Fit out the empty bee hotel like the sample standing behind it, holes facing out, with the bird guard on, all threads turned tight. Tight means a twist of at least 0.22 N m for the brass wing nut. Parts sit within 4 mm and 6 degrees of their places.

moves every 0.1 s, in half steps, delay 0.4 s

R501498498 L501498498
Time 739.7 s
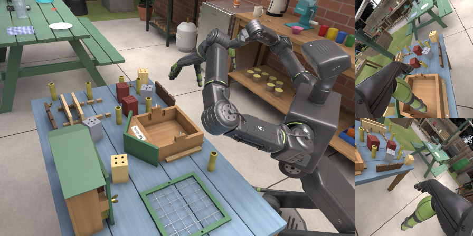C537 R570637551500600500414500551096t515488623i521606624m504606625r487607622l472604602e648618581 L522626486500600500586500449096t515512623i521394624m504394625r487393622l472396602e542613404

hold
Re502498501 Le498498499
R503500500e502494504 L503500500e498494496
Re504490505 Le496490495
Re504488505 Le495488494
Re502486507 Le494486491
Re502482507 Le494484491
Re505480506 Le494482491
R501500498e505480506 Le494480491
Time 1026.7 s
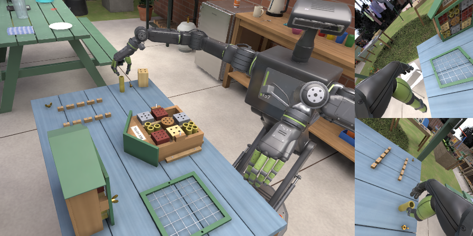C537 R441664561501600499404501472032t515523625i524570625m506570625r490540566l479539559e538620582 L567626371500600500573500569096t515512623i521394624m504394625r487393622l472396602e657597362

hold
hold
R510518497t500497500i500503500m500503500
R517538498502498501500
R513544500
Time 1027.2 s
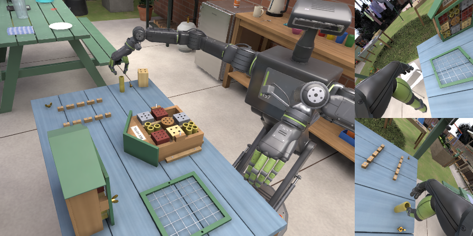C537 R438664563500600500403500476032t515523625i524570625m506570625r490540566l479539559e536619580 L567626371500600500573500569096t515512623i521394624m504394625r487393622l472396602e657597362

R506538502500500500500
R503522500
R501508498
hold
hold
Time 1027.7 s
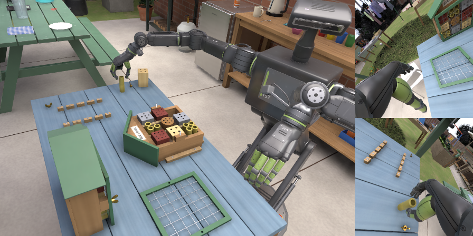C537 R440672563500600500403500475037t515521625i524573625m506573625r490540566l479539559e538619582 L567626371500600500573500569096t515512623i521394624m504394625r487393622l472396602e657597362

hold
Rt501512500i497492500m498492500
hold
Ri498493500m498493500
hold
Rt500507499i500497500m499496499
Rt500510498i500496500m500494499
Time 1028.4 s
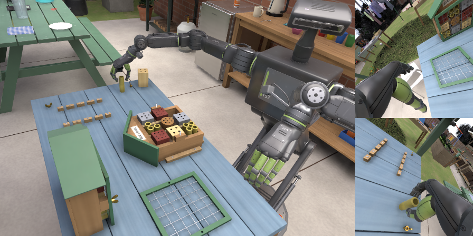C537 R440674563500600500403500475034t515522625i523572625m506572625r490540566l479539559e537619582 L567626371500600500573500569096t515512623i521394624m504394625r487393622l472396602e657597362

Rt501512497i500495500m500493498
Rt501514496i500494499m501493497
Rt500513496i500493498m501492496
Ri499494498
hold
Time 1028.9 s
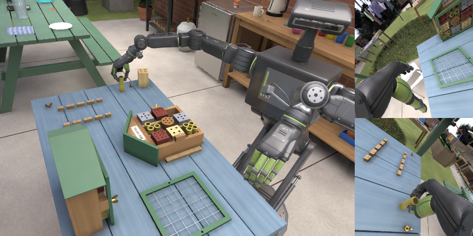C537 R440674563500600500403500475021t516530625i521566626m503566626r490540566l479539559e537619582 L567626371500600500573500569096t515512623i521394624m504394625r487393622l472396602e657597362

hold
R503468500
R504434498
R506400495
R511382486
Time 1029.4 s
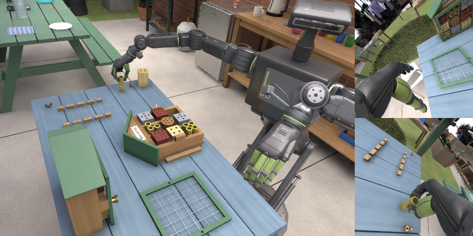C537 R440674563500600500403500475019t517530625i521565626m504565625r490540566l479539559e537619582 L567626371500600500573500569096t515512623i521394624m504394625r487393622l472396602e657597362

R523384460e490498493
R535400434e492502494
R546430409
R557462392
R560486385
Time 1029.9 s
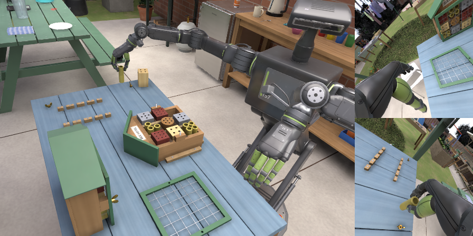C537 R441656562499600500403500475020t517530625i521565626m504565625r490540566l479539559e537618582 L567626371500600500573500569096t515512623i521394624m504394625r487393622l472396602e657597362

R562494382
R561498383
R559498382
R559498382500498497500
R561498383
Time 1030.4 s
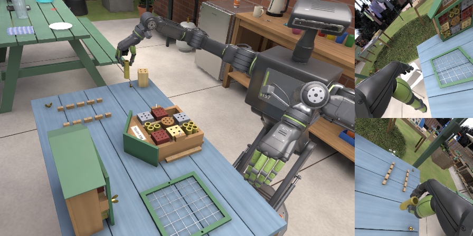C537 R453640537499600501403499475019t517530625i521565626m504565625r490540566l479539559e537618581 L567626371500600500573500569096t515512623i521394624m504394625r487393622l472396602e657597362

R561498383498500499500
R561498383
R561498383e451466433
R559498386
R553500397
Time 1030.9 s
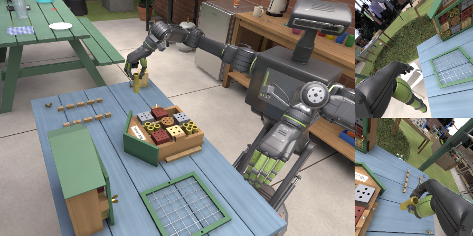C537 R469640506500600501403500475019t517530625i521565626m504565625r490540566l479539559e529615575 L567626371500600500573500569096t515512623i521394624m504394625r487393622l472396602e656597362

R550510410
R536512437
R522512461
R512512481
R506510492
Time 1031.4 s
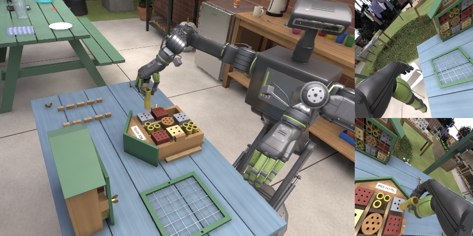C537 R484641475499600500403499475019t517530625i521565626m504565625r490540566l479539559e516607556 L567626371500600500573500569096t515512623i521394624m504394625r487393622l472396602e656597362

R504506498
R503504500
hold
R502500501
hold
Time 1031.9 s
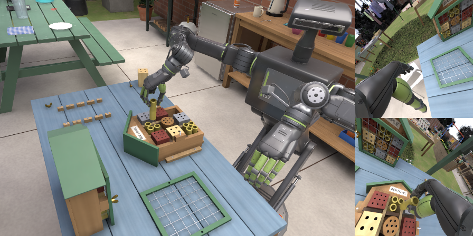C537 R489645465499600500403500475019t517530625i521565626m504565625r490540566l479539559e512605547 L567626371500600500573500569096t515512623i521394624m504394625r487393622l472396602e656597362

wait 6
R503498502
hold
hold
hold
R508508509497500500500
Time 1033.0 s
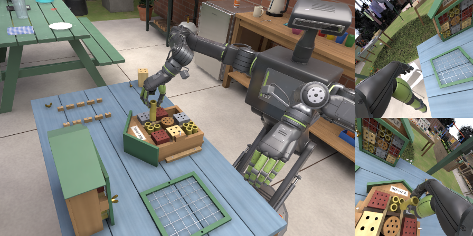C537 R489646465500600500403500475019t517530625i521565626m504565625r490540566l479539559e512606547 L567626371500600500573500569096t515512623i521394624m504394625r487393622l472396602e656597362

R514522515494500501500
R510532507494500501500
R504534495
R502532491
R501528496
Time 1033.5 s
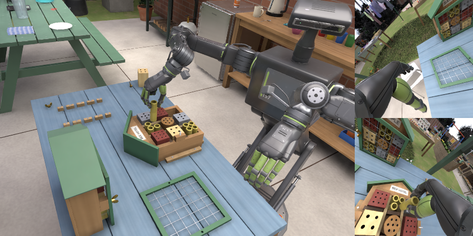C537 R490647466499600499403499475019t517530625i521565626m504565625r490540566l479539559e513606549 L567627371500600500573500569096t515512623i521394624m504394625r487393622l472396602e656597362

R501516498
R503508502
hold
hold
R500484503e501486498
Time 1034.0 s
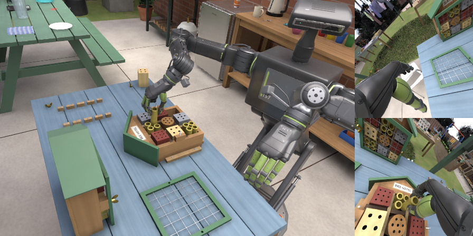C537 R490655465499600496403498475019t517530625i521565626m504564624r490540566l479539559e513609550 L567626371500600500573500569096t515512623i521394624m504394625r487393622l472396602e656597362

R500462503
R502444501
R504442501
hold
R502492501
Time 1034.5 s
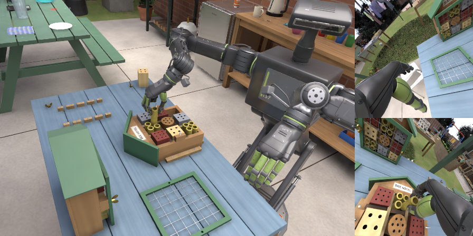C537 R491655465499600497403499475019t517530625i521565626m504564625r490540566l479539559e513608550 L567627371500600500573500569096t515512623i521394624m504394625r487393622l472396602e656597362

R502506501
R502506501
R502504501
hold
hold
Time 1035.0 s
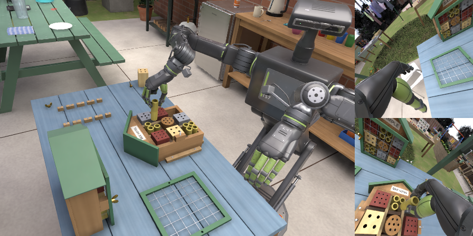C537 R490645465499600497403498475019t517530625i521565626m504564625r490540566l479539559e513606550 L567626371500600500573500569096t515512623i521394624m504394625r487393622l472396602e656597362

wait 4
R502512507496500499500
R503524512494500498500
R502530504494500498500
R502530491
R500530490
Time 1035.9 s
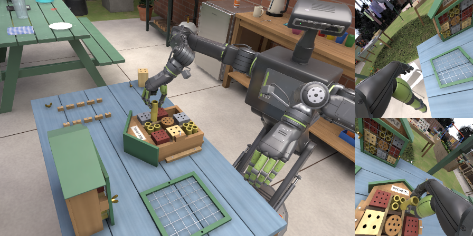C537 R490647465499600497403499475019t517530625i521565626m504564625r490540566l479539559e513606550 L567626371500600500573500569096t515512623i521394624m504394625r487393622l472396602e656597362

R502526494
R503512500
R503502502
hold
hold
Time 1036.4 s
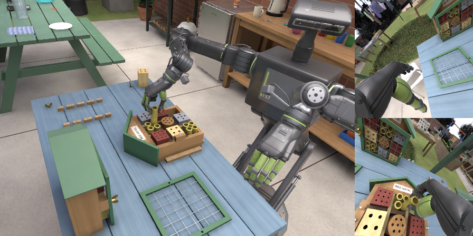C537 R490655465501600493403499475019t517530625i521565626m504564625r490540566l479539559e514609552 L567626371500600500573500569096t515512623i521394624m504394625r487393622l472396602e656597362

R503520502
R502542504
R502550504500502500500
R503544502
R504528501
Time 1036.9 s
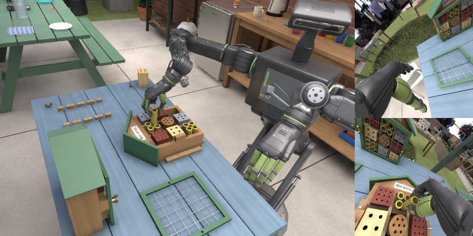C537 R490657465501600493403499475019t517530625i521565626m504564625r490540566l479539559e514610552 L567626371500600500573500569096t515512623i521394624m504394625r487393622l472396602e656597362

Rt497504499i501500500m500501501
R503512502t497507499
Rt497509498i501500500m501502502
Rt499512497m501500501
Rt501514496m501498500
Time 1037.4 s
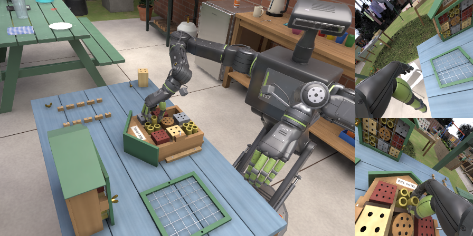C537 R490666466499600492403498476019t517530625i521564625m504564625r490540566l479539559e513613552 L567626371500600500573500569096t515512623i521394624m504394625r487393622l472396602e656597362

Rt501508498m500498499
Rt501500500m500499499
Rt501497500i500501500m499501499
Rt501495500i500504500m499503500
Rt501492500i500507501m500506500
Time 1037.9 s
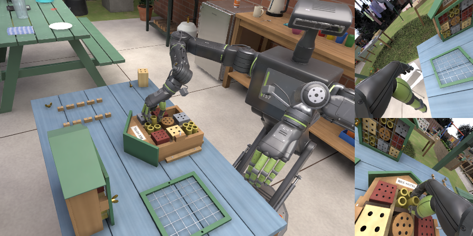C537 R490666466499600492403497476020t512531625i522565625m505568627r490540566l479539559e514613552 L567626371500600500573500569096t515512623i521394624m504394625r487393622l472396602e656597362

Rt501493500i501509501m501502500
Rt501497499i502511501m501500499
R502510501i503511501m502498499
Rt501501500i503511502m502498499
Ri504512502
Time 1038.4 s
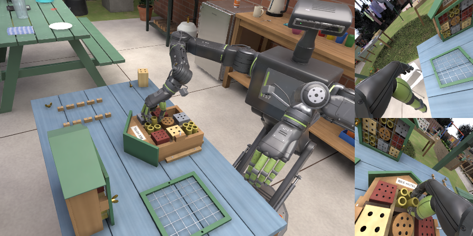C537 R490666466499600492403497476027t513526625i521566624m504571626r490540566l479539559e514613552 L567626371500600500573500569096t515512623i521394624m504394625r487393622l472396602e656597362

R500502500i502507502
R503480500i500495500
R503462500i499493500e500486500
R504460501i499493499e501480498
R502468501e501484498
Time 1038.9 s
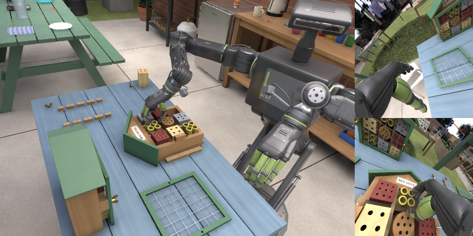C537 R490668466500600493403498476033t515525624i525577626m506570625r490540566l479539559e513613552 L567626371500600500573500569096t515512623i521394624m504394625r487393622l472396602e656597362

R502484501e500498500
hold
hold
hold
hold
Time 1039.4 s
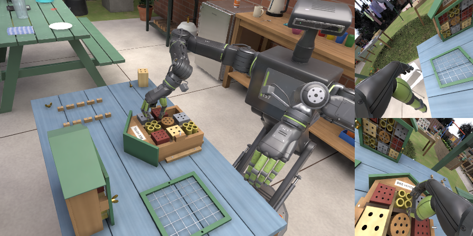C537 R490661466500600493403499476031t515524625i524570625m506570625r490540566l479539559e514610552 L567627371500600500573500569096t515512623i521394624m504394625r487393622l472396602e656597362

R494498528502500501500t500496500i500503500m500504500
R482498557t500484500i500515500m500516500
R470496590t500481500i500519500m500519500
R464496611501502498500
R461496621503502500500
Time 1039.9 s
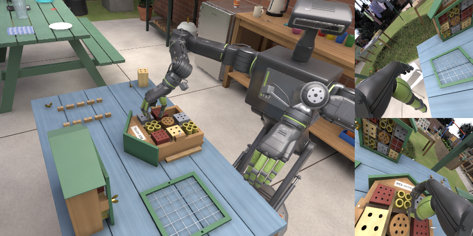C537 R490660466501600493403499476031t515524625i524570625m506570625r490540566l479539559e514610552 L567627371500600500573500569096t515512623i521394624m504394625r487393622l472396602e656597362

R461498621
R463498622502502501500
R467496623502502501500e573524556
R470496623502502501500e571526549
R473498622502502501500e565522540
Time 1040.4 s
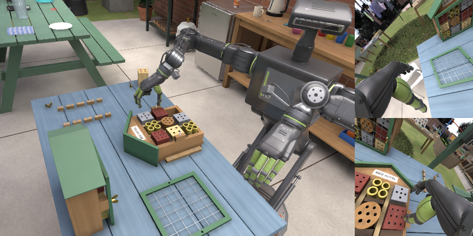C537 R482660490501600495403499476069t515505625i524589625m506589625r490540566l479539559e527615572 L567626371500600500573500569096t515512623i521394624m504394625r487393622l472396602e657597362

R476498625504502501500e560516533
R479496627504502501500e557512528
R483496625e553512523
R489496624502502501500e545512517
R493498625503502502500e540514513
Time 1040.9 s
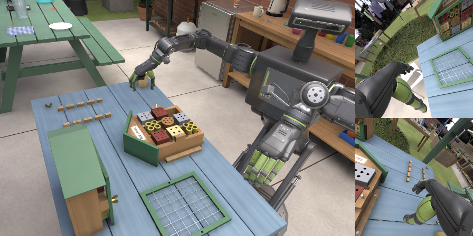C537 R473660523500600496402499478070t515504625i524589625m506589625r490540566l479539559e546620587 L567626371500600500573500569096t515512623i521394624m504394625r487393622l472396602e656597362

R497498626504502501500e539510512
R499500624e527508508
R498504619503502500500e519508505
R498510592
R500512560
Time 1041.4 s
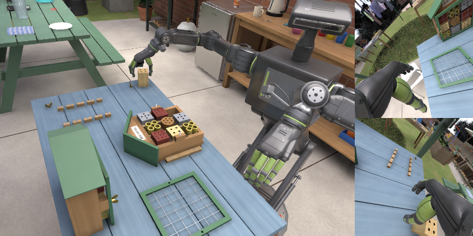C537 R468660557500600498402500480070t515504625i524589625m506589625r490540566l479539559e560624593 L567626371500600500573500569096t515512623i521394624m504394625r487393622l472396602e656597362

R501510528502500501500
R500506510
R500502500
hold
hold
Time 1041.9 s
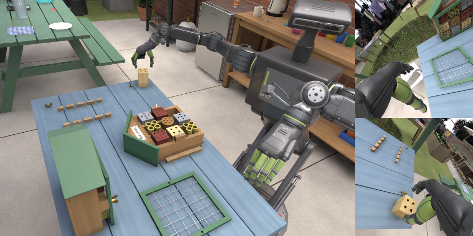C537 R468662584500600499402500481070t515504625i524589625m506589625r490540566l479539559e564626594 L567626371500600500573500569096t515512623i521394624m504394625r487393622l472396602e656597362

R501500498
hold
hold
hold
hold
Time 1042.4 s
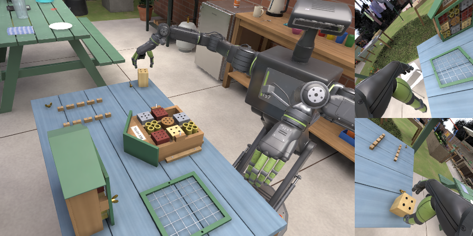C537 R468663586500600500402500481070t515504625i524589625m506589625r490540566l479539559e565626594 L567626371500600500573500569096t515512623i521394624m504394625r487393622l472396602e657597362

R502496497
R501496496
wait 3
R500518497t500502500i499497500m500498500
R499540494502500501500t501512500i499492501m500494500r500500498l500500499
R501544496t500504500i500497500m500498500r499500500l500499500
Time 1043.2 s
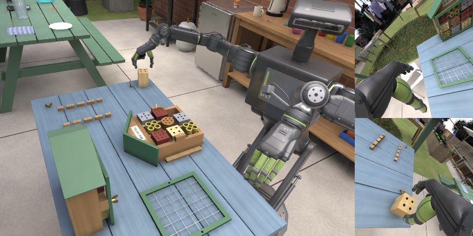C537 R467664585500600500402500481070t515504625i524589625m506589625r490540566l479539559e565626594 L567626371500600500573500569096t515512623i521394624m504394625r487393622l472396602e657597362

R501538498t501515499i500492500m500492499r500500498l500500498
R501522498t500496500i500503500m500502500r500500501l500500501
R501508498i500503500
Rt499492500i500505500
Ri500502500
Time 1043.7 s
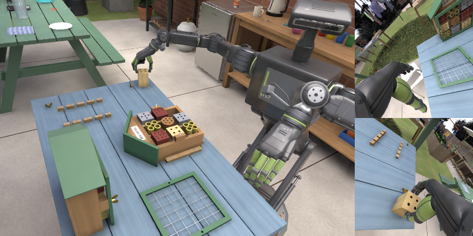C537 R467672585500600501402500481059t515511625i524584626m506585625r490540565l479539559e565627594 L567626371500600500573500569096t515512623i521394624m504394625r487393622l472396602e657597362

Rt500498500
hold
Rt501508500i497494500m498495500
Rt502512500
hold
Rm499498500
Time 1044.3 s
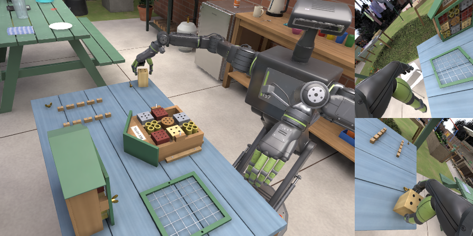C537 R467674585500600500402500481066t515506625i524587626m506587625r490540566l478539560e565628594 L567626371500600500573500569096t515512623i521394624m504394625r487393622l472396602e657597362

Rt501508499i500498499m499498500
Rt501509499i500497499m499497500
Ri501495499m499496500
Ri501493500m500494500
Ri501492500m501493499
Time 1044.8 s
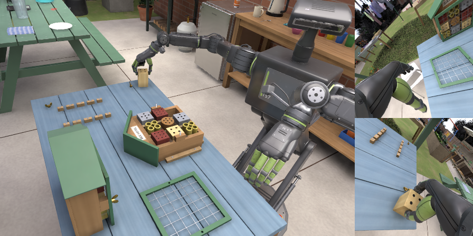C537 R467674585500600500402500481053t517515625i521583626m504583625r490540566l478539560e565628594 L567626371500600500573500569096t515512623i521394624m504394625r487393622l472396602e657597362

Ri500491501m501493499
hold
hold
R501470498
R501438498e493492500
R502404494500498500500e488486499
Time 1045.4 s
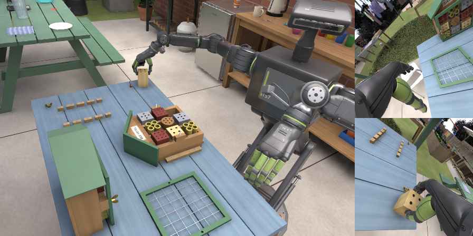C537 R467674585500600500402500481052t517515625i522581625m504581626r490540566l478539560e565628594 L567626371500600500573500569096t515512623i521394624m504394625r487393622l472396602e657597362

R507384488500494500500e484480498
R517382468500482500500
R530394445500468500500
R543430420501452498500
R552464399501440498500
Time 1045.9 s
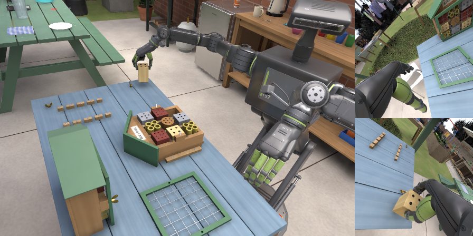C537 R467663585499600500402499481052t517514625i522580626m504580626r490540566l478539560e564626594 L567626371500600500573500569096t515512623i521394624m504394625r487393622l472396602e657597362

R556486390500434500500e492512497
R559494386500432500500e491514496
R559498386498430499500e480508493
R558498384498430499500e474504491
R558500384498432499500e467502487
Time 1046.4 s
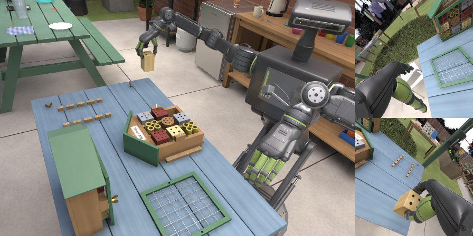C537 R474641571500600501411500454052t517514625i522580626m504580626r490540566l478539560e562622594 L567626371500600500573500569096t515512623i521394624m504394625r487393622l472396602e657597362

R558498384498432499500e459496484
R560498385500430500500
R560498385500432500500
R560500385498432499500
R559502386498434499500
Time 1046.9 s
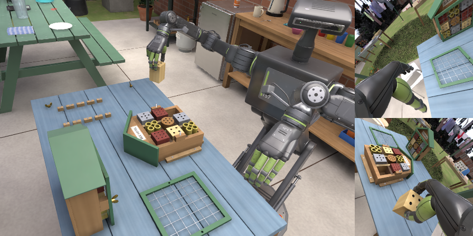C537 R491640538500600500461500408052t517514625i522580626m504580626r490540566l478539560e556624592 L567626371500600500573500569096t515512623i521394624m504394625r487393622l472396602e656597362

R552504401498442499500
R542508421500454500500
R527512448500470500500
R517514470498482499500
R511512486498490499500
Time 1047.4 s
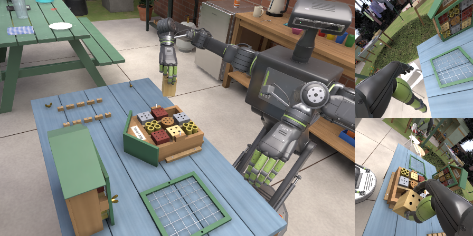C537 R506640508500600500523500403052t517514625i522580626m504580626r490540566l478539560e540619584 L567626371500600500573500569096t515512623i521394624m504394625r487393622l472396602e656597362

R506508495
R504504498
R503502500
R503500500
R503500500
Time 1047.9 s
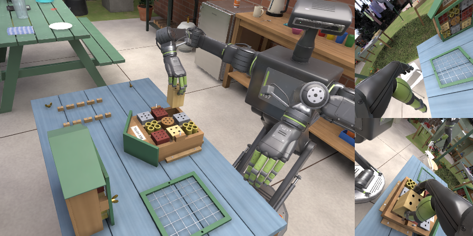C537 R513644495500600500549500413052t517514625i522580626m504580626r490540566l478539560e532615577 L567626371500600500573500569096t515512623i521394624m504394625r487393622l472396602e656597362

hold
hold
hold
hold
hold
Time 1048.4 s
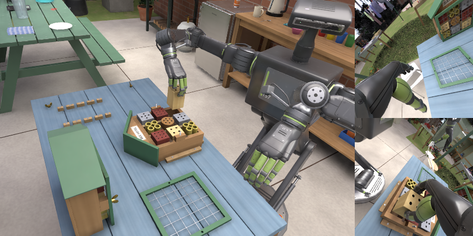C537 R513645495500600500549500413052t517514625i522580626m504580626r490540566l478539560e532615577 L567626371500600500573500569096t515512623i521394624m504394625r487393622l472396602e656597362

hold
hold
R503498502
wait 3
R497508498498496499500
R491522496500494497500
R492530497500496497500
R498532496
R503530500
